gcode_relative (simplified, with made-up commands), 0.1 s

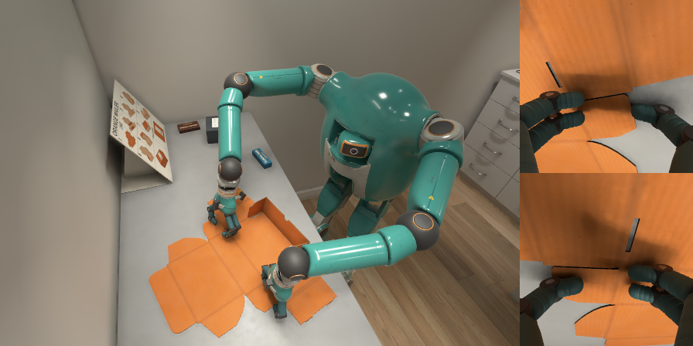R 603 -120 4, 29 7 -95, -8 100 5, 45, tips 0 -32 129, 12 30 129, -12 31 131. L 623 162 7, 3 -21 -98, 42 89 -18, 48, tips 0 35 131, 12 -30 130, -12 -30 130. Base. Camera 906 428 831, -48 -56 -68, -77 64 2

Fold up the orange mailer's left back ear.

T2 G91 G1 X-0.1 Y-0.7 Z-0.2 A0.0 B0.0 C0.0 S46.1
